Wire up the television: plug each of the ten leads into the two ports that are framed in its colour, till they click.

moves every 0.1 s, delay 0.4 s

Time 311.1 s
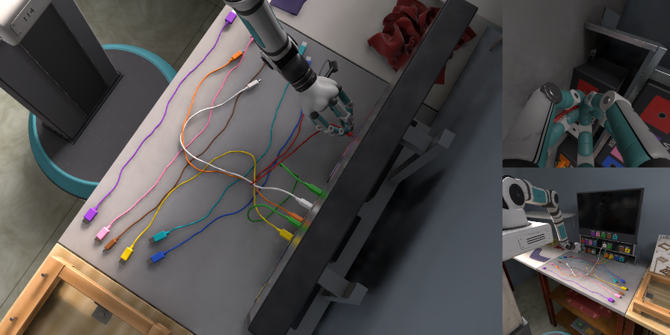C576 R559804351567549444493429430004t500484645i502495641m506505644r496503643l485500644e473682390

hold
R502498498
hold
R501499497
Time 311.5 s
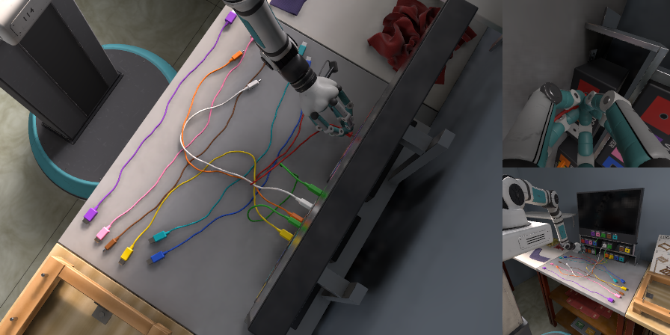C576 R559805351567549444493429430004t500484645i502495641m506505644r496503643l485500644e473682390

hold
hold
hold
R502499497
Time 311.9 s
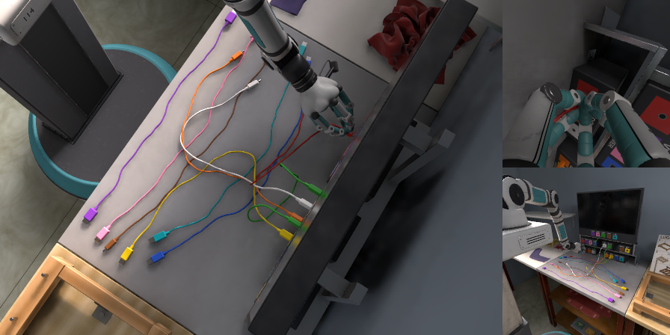C576 R559804351567549444493429430004t500484645i502495641m506505644r496503643l485500644e473682390

R502498497
R502499498
R503500498
R502501497
R501501496
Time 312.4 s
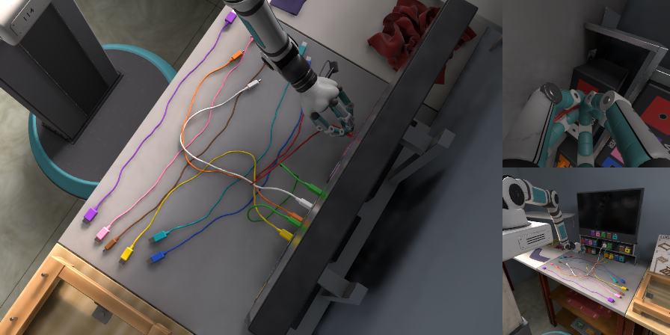C576 R559804351567549444493429430004t500484645i502495641m506505644r496503643l485500644e473682390

R500500495
R501498495
R502497497
R502497498
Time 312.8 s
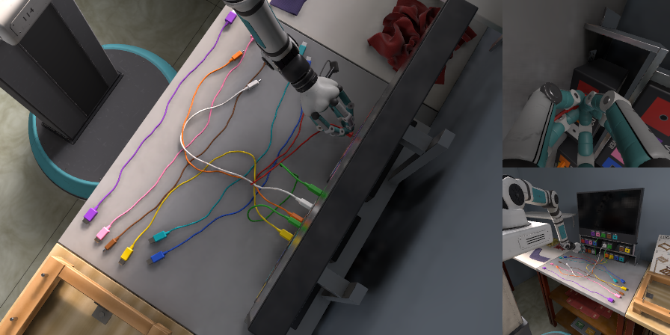C576 R559805351567549444493429430004t500484645i502495641m506505644r496503643l485500644e473682390

R502499498
R502500497
hold
hold
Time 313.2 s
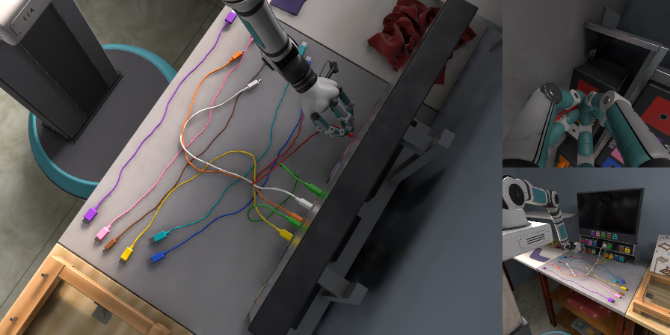C576 R559805351567549444493429430004t500484645i502495641m506505644r496503643l485500644e473682390

R503498496i484509487m484483483r514483484l524503485
R504497495t500511494i492506493m489490489r509490490l517501490
R505496494t500500499i508501501m500504498r498505499l503497498
R504496495t500493501i520497505m507514502r491515503l493494502
R502497496t500492502i520497506m507514503r490515504l491494503
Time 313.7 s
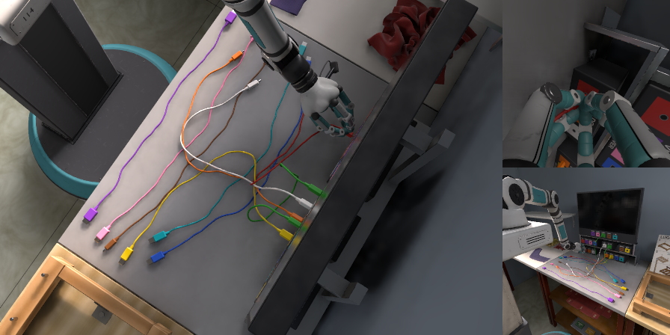C576 R559805351567549444493429430004t500484645i502495641m506505644r496503643l485500644e473682390

R499497499t500493502l492494503
Rt500496502i507499502m506510505l495495502
R500497499500499499500t500499501i506500502m507510505l499497501
R498499500499498498500t500501500i506500502m508511505l501499500
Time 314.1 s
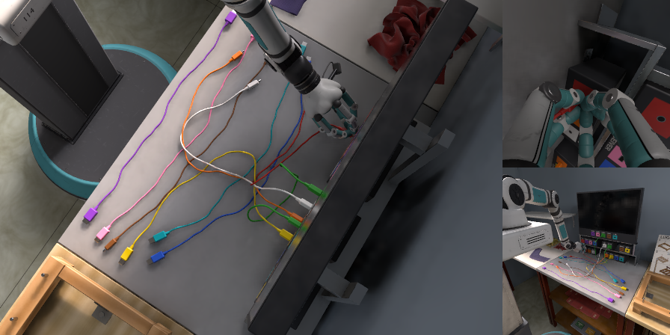C576 R561804349567549444493429430017t500479645i513494643m509511643r491512644l481497645e473682389

R497500501498497497500m508511505
R494502502496496495500m508511504
R492503503495495494500i500500499m507509504
R490504505495494493500m506507503
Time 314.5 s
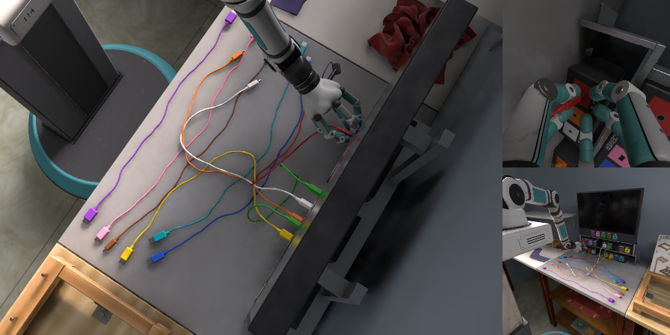C576 R560804349568548445493429430029t500474647i521492646m511515644r486519647l475492647e473682389

R489505505496494493500t500502500i497500500m499498500r501499500l502501500
R490504504497495494500t500506500i494501500m494491498r503496500l505501500
R493503503497497495500t500509500i491503500m491488498r505493500l501500500
R496501501498498497500t500505500i490503500m491488498r503496500l499499500
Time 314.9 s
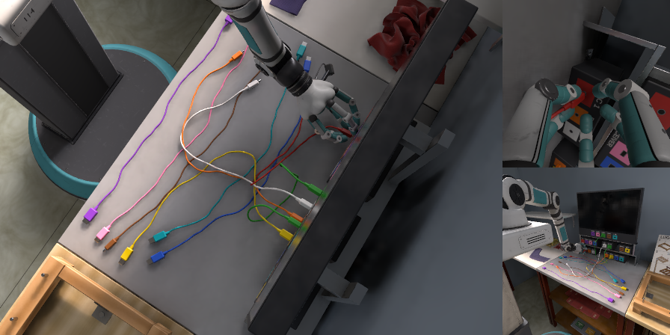C576 R558805351575540447492426434037t500475647i525493647m518525649r486520647l476493647e473686388

Rt500506500i495502500m496494499r504495500
R498499500t500502500i496501500m496495499r503496500
Rt500506497i494502496m496495496r504494496l508502497
Rt500508496i491503495m494492495r506492495l512503496
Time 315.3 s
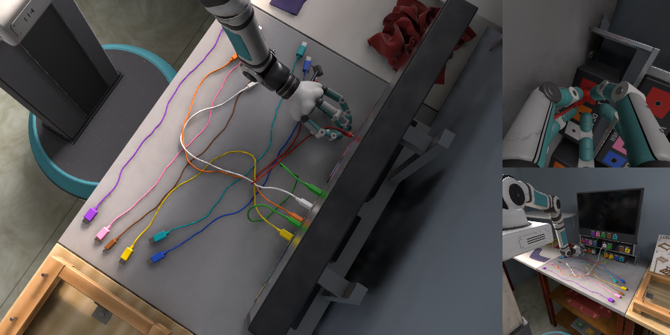C576 R555807352581531450490423437023t500482647i518494647m513517648r489515647l480494647e472690388

Rm496494496
Rr503497498
R501498498t500506497i493502496m496494496r504496496l511501495
R502498497t500507496i491503495m495493495r506494495l513502493
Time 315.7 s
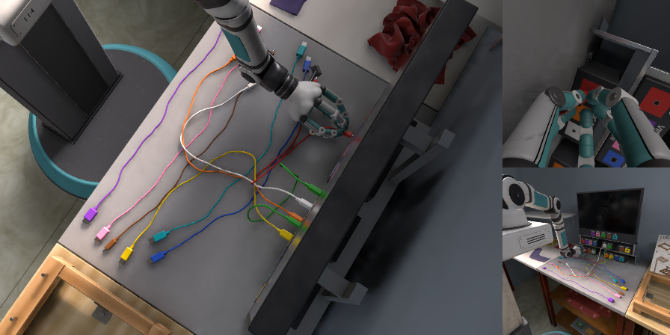C576 R555807353581531450491423437009t500487646i511496645m507510645r493510645l480495646e472690388

R504498496t500508495i490504494m494491494r507493494l514502492
R506498496t500509495i489504493m493491494r507492494l516502492
R507497495t500510494i488504492m493490493r508491493l517503491
R508497493t500511494i488505492m493489492r508490492l517503490
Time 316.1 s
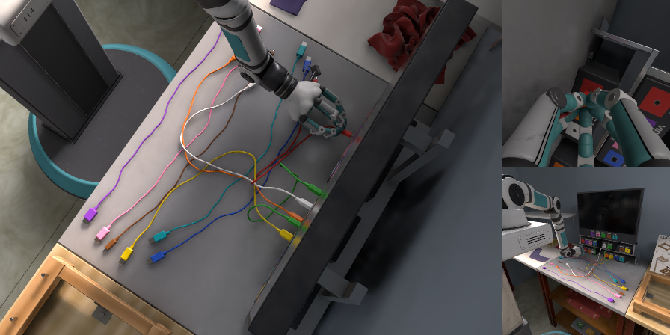C576 R555807352581531450491423437005t500488645i509497644m506508644r494507644l482497646e472691387

R510496493
R512496492
R514496492
R515495491
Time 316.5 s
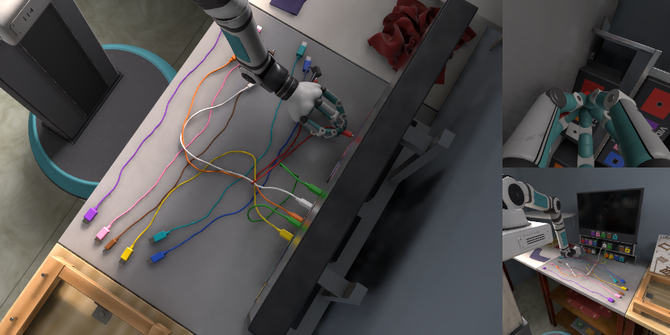C576 R555807352581532450491423437004t500488645i508497644m505508644r493507644l483497646e472691387

R517494490
R518493489
R500500499500500500500
hold
